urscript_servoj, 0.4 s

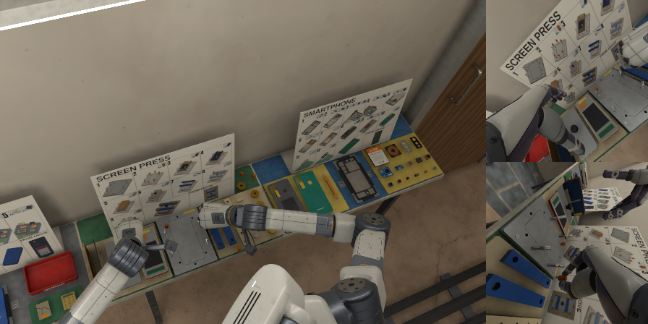R joints 40 43 -68 110 30 -39 -22, 536 -78 73, 61 -7 -79, 15 99 3, 1, tips 15 34 124, 16 56 126, 6 45 63, -10 43 56, -22 42 51. L joints 35 41 -43 128 31 -91 47, 480 150 172, 0 0 -100, -99 17 0, 96, tips 15 12 123, 21 -106 124, 4 -106 125, -13 -107 122, -28 -104 102. Torso joints 812. Base. Camera -12 158 1404, 44 -27 -86, -40 -91 8
servoj([0.6980, 0.7477, -1.1909, 1.9252, 0.5162, -0.6841, -0.3779]) # right
rq_move(251) # right
set_thumb([0.015, 0.034, 0.124]) # right
set_index([0.016, 0.056, 0.126]) # right
set_middle([0.006, 0.045, 0.063]) # right
set_ring([-0.010, 0.043, 0.056]) # right
set_little([-0.022, 0.042, 0.051]) # right
servoj([0.6083, 0.7219, -0.7591, 2.2411, 0.5389, -1.5799, 0.8268]) # left
rq_move(0) # left
set_thumb([0.015, 0.012, 0.123]) # left
set_index([0.021, -0.106, 0.124]) # left
set_middle([0.004, -0.106, 0.125]) # left
set_ring([-0.013, -0.107, 0.122]) # left
set_little([-0.028, -0.104, 0.102]) # left
set_torso([0.812])
set_base([0.000, 0.000, 0.0000])

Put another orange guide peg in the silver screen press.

servoj([0.9111, 0.5395, -1.3304, 1.6715, 0.7786, -0.6112, -0.6012]) # right
rq_move(255) # right
set_thumb([0.017, 0.046, 0.121]) # right
set_index([0.019, 0.043, 0.121]) # right
set_middle([0.006, 0.045, 0.062]) # right
set_ring([-0.011, 0.044, 0.055]) # right
servoj([0.6069, 0.7224, -0.7587, 2.2418, 0.5390, -1.5784, 0.8274]) # left
set_base([0.000, 0.000, 0.0001])
